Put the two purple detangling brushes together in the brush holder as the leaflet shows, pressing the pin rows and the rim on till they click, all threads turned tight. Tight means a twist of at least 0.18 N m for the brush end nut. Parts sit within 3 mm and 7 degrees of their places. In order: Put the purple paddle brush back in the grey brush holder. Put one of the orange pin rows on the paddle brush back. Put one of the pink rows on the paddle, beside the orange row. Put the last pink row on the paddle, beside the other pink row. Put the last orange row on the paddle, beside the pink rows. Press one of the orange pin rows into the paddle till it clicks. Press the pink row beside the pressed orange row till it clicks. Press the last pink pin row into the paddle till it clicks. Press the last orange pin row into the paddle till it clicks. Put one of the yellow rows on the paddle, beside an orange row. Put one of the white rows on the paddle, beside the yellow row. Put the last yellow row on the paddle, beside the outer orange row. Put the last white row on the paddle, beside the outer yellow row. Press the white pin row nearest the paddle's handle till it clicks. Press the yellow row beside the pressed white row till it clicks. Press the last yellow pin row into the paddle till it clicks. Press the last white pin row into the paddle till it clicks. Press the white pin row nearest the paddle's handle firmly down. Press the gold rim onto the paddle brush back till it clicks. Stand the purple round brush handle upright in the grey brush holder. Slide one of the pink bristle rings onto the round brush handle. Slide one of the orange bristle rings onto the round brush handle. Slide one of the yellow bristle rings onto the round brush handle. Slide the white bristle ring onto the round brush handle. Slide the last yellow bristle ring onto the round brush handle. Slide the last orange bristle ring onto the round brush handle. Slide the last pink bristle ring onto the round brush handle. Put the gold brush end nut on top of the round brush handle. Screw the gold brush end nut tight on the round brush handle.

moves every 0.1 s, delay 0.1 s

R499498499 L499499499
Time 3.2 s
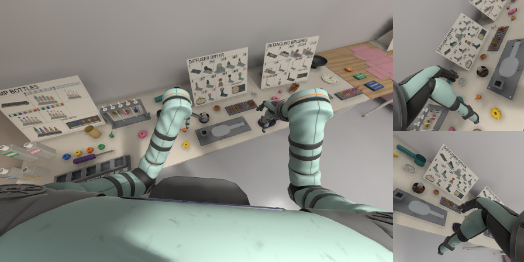C559 R563602323500600500507500600081t513490603i518589604m503590605e587614259 L492611333500600500493500400081t513510603i518411604m503411605e453617269

L499499499 B501497503
B503488510
B505476520
B507466529
B510456538
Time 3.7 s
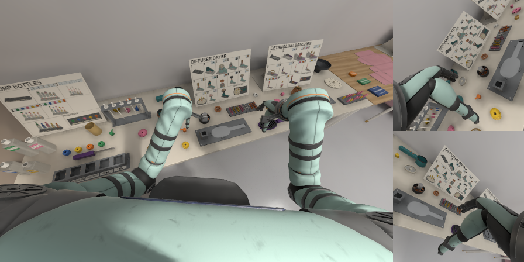C559 R564602323501600500507500600081t513490603i518589604m503590605e588614258 L493611333501600500493500400081t513510603i518411604m503411605e455617270

B513448544
B514443549
R500500501 B515440552
B516438553
B515439552
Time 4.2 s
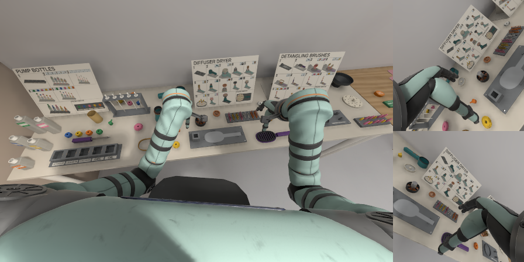C559 R563602323500600500507500600081t513490603i518589604m503590605e584614257 L492611333500600500493500400081t513510603i518411604m503411605e450617270

B514443549
B513450544
B510457537
B507466529
B505477519
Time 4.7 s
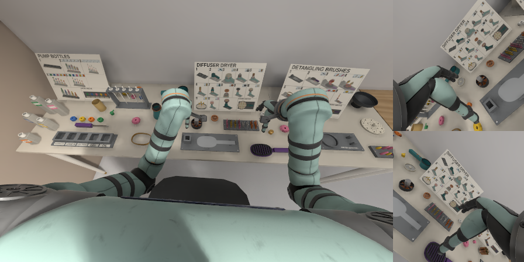C559 R562603323500600500507500600081t513490603i518589604m503590605e583614258 L491611333500600500493500400081t513510603i518411604m503411605e450617269

B503489509
hold
hold
hold
hold
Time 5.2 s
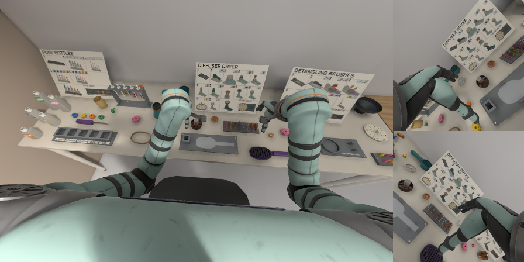C559 R563602323500600500507500600081t513490603i518589604m503590605e587614259 L491611333500600500493500400081t513510603i518411604m503411605e454617269

hold
hold
hold
hold
R503504498t500501500i500499500m500499500 L492501501e488500504
